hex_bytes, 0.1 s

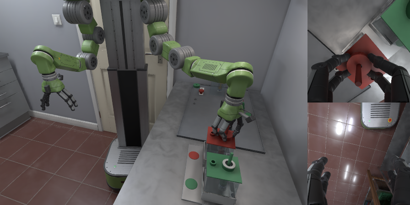R -477 482 771, 0 100 0, 100 0 -4, 126, tips 18 -74 147, 18 74 147, -18 74 147, -18 -74 147. L 286 494 567, 0 100 -1, -88 0 -47, 34, tips 20 24 145, 18 -25 146, -18 -22 145, -18 24 145. Base. Camera 1454, -1 52 86, 100 1 0

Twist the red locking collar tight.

8008008008008008000008008008008008008008008008008008008007FC7FF801800800800B948008008008008008008007F17FC800810801800800800
